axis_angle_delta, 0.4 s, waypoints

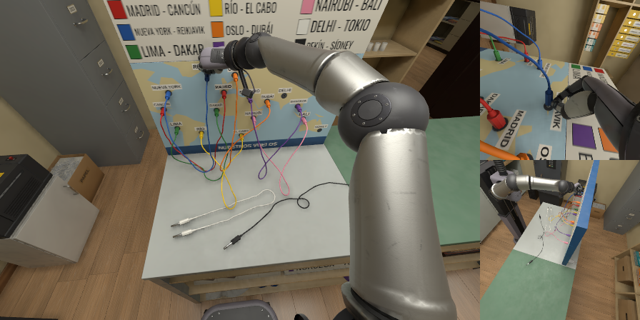R 698 27 366, 77 19 -62, -2 96 27, 0, tips 14 38 102, 14 45 104, 6 37 53, -9 36 47. Base. Head -6 49. Camera 122 -10 610, 66 -6 -75, -10 -99 0

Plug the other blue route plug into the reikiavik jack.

position: 0.6 0.1 -1.2; rotation: -0.67 0.73 -0.16 0.7; thumb: -0.2 -0.1 0.1; index: 0.0 -0.2 0.0; middle: 0.0 -0.1 0.9; ring: 0.0 -0.2 0.8
base: 0.0 0.0 0.0
